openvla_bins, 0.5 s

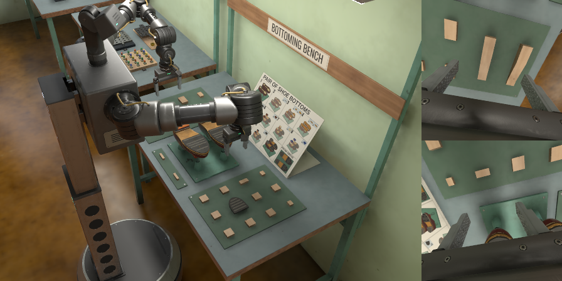R 107 37 1715, 0 75 66, -87 33 -36, 79. L -207 -248 1993, 0 75 66, -87 32 -37, 108. Base. Camera 1315, 0 -75 -66

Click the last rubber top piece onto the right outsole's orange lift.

131 221 96 128 128 128 183 128 128 128 128 128 128 250 128 128 128
